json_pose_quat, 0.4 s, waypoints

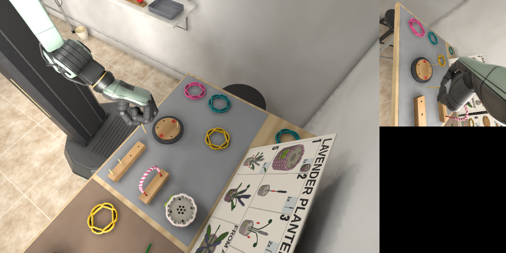R 503 -137 111, 24 -39 -89, 85 53 0, 0, tips 22 46 129, 25 63 131, 8 53 78, -13 50 70. Camera 791 -397 700, -22 46 -86, 92 40 -2
{"arm": {"position": [0.503, -0.137, 0.111], "rotation": [0.203, 0.469, 0.852, -0.115], "gripper": 0.000, "thumb": [0.022, 0.046, 0.129], "index": [0.025, 0.063, 0.131], "middle": [0.008, 0.053, 0.078], "ring": [-0.013, 0.050, 0.070]}}

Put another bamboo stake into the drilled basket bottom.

{"arm": {"position": [0.520, -0.059, 0.099], "rotation": [0.204, 0.451, 0.862, -0.108], "gripper": 0.001, "thumb": [0.023, 0.050, 0.127], "index": [0.026, 0.059, 0.128], "ring": [-0.013, 0.051, 0.069]}}
